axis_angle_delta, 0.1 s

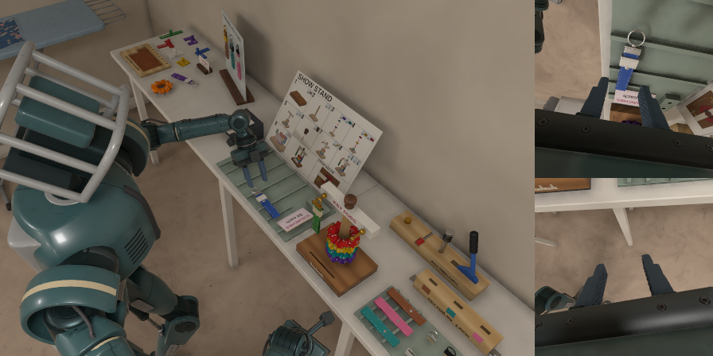R 503 -180 872, 37 35 -86, 66 -75 -1, 50. L 413 376 872, 20 -43 -88, 90 43 0, 43. Base. Camera 351 -619 1932, 7 69 -72, 99 -10 -1

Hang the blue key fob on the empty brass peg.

right position: 0.0 0.0 0.0
left position: 0.4 -0.1 -2.3
base: 0.0 0.0 0.0
